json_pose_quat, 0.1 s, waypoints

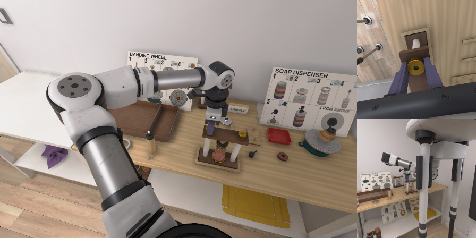R 700 0 193, -1 -1 -100, 100 2 -1, 29. Base. Head 13 44. Camera 250 19 660, 70 17 -69, 23 -97 0
{"arm": {"position": [0.700, 0.000, 0.193], "rotation": [0.001, 0.699, 0.715, -0.009], "gripper": 0.029}, "base": [0.000, 0.000, 0.000], "head": [0.233, 0.768]}

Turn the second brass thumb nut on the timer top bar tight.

{"arm": {"position": [0.700, 0.000, 0.192]}, "head": [0.231, 0.768]}
